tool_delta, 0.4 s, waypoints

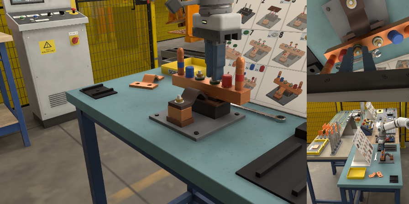R 120 167 578, 0 100 -1, -34 1 94, 17. Base. Camera 1120, -2 36 93, 100 6 0

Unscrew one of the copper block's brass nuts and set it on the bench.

R500500500500500611500 B500500500
